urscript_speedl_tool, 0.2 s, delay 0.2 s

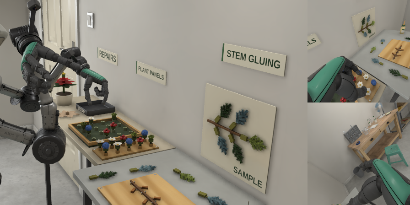R -210 190 870, 88 35 -31, -37 10 -92, 96, tips 15 -12 123, 21 106 124, 4 106 125, -13 107 122, -28 104 102. L -203 410 1378, 6 90 -42, -100 7 -1, 22, tips 16 -20 124, 15 -71 125, 6 -43 74, -10 -40 66, -21 -39 59. Base. Camera 1414, 1 28 96, 100 -3 0

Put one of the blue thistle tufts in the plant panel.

speedl(in_tool([0.000, 0.000, 0.000, 0.00, 0.00, 0.00]), a=5) # right
rq_move(0) # right
set_thumb([0.000, 0.000, 0.000]) # right
set_index([0.000, 0.000, 0.000]) # right
set_middle([0.000, 0.000, 0.000]) # right
set_ring([0.000, 0.000, 0.000]) # right
set_little([0.000, 0.000, 0.000]) # right
speedl(in_tool([0.021, -0.025, 0.074, -0.03, -0.67, 0.25]), a=5) # left
rq_move(190) # left
set_thumb([0.000, 0.000, 0.000]) # left
set_index([0.000, 0.000, 0.000]) # left
set_middle([0.000, 0.000, 0.000]) # left
set_ring([0.000, 0.000, 0.000]) # left
set_little([0.000, 0.000, 0.000]) # left
set_base([0.000, 0.000, 0.00])
